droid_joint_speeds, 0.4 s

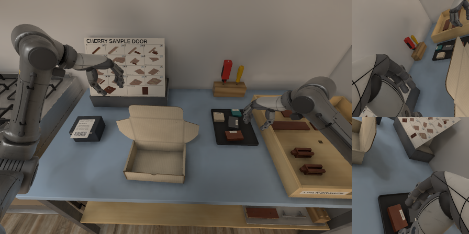R joints 30 51 -19 113 68 -77 -6, 623 -280 171, 0 0 -100, 66 75 0, 44, tips 14 21 134, 25 81 135, 7 81 135, -11 81 131. L joints 36 39 3 122 68 -98 0, 616 263 324, 12 -11 -99, -69 71 -16, 45, tips 14 -20 134, 25 -81 135, 6 -81 135, -11 -82 131. Torso joints 768. Base. Camera 140 2 670, 71 5 -71, 7 -100 0

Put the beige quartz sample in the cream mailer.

[0.00, 0.00, 0.00, 0.03, -0.01, -0.01, 0.02, 0.57, 0.000, 0.000, 0.000, 0.000, 0.000, 0.000, 0.000, 0.000, 0.000, 0.000, 0.000, 0.000, -0.01, 0.01, 0.02, 0.01, 0.01, 0.00, -0.01, 0.57, 0.000, 0.000, 0.000, 0.000, 0.000, 0.000, 0.000, 0.000, 0.000, 0.000, 0.000, 0.000, 0.000, 0.053, -0.093, 0.001]
